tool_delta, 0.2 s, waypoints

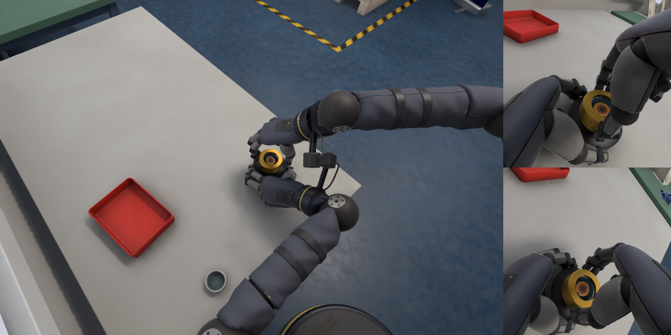R 63 549 351, 0 100 0, -94 0 35, 56, tips 15 12 125, 23 83 125, 6 83 125, -9 40 61, -21 39 55. L 62 587 342, -8 59 80, 99 -1 11, 78, tips 15 1 124, 24 -93 125, 6 -92 125, -10 -43 56, -22 -42 51. Camera 1458, 2 86 51, 100 -3 0

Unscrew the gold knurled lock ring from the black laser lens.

R501501500500500543506t500497500i500504500m500504500r500500501l500500500 L500500500500500500486t503454494i498527498m500522496r500501500l500500500
